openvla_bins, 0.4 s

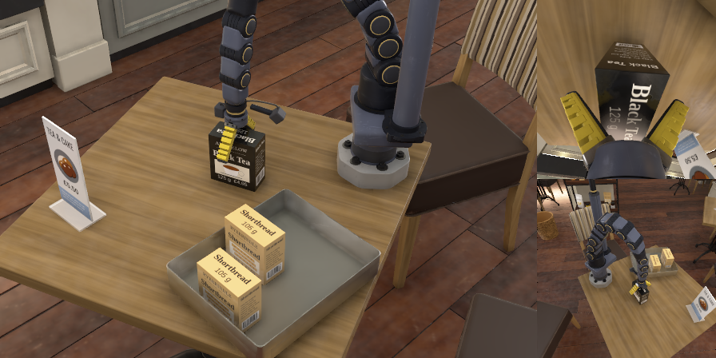R -69 -73 1528, -1 76 65, -42 58 -70, 88. Camera 1776, 1 -76 -65

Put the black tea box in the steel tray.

128 128 128 128 128 128 139
